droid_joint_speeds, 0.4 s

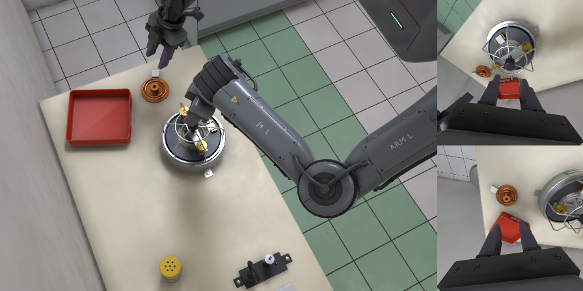R joints 48 60 -73 111 -58 -37 104, 452 -284 179, 34 3 -94, -34 94 -9, 38. L joints 58 10 -81 92 -72 -41 113, 434 -82 203, 24 -24 -94, 70 71 -1, 42. Torso joints 770. Base. Camera 642 432 1219, -20 -37 -91, -91 41 4

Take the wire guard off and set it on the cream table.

[0.00, 0.00, 0.00, 0.00, 0.00, 0.00, 0.00, 0.59, -0.17, -0.04, -0.17, -0.30, 0.47, -0.04, -0.42, 0.56, 0.000, 0.000, 0.000, 0.000]
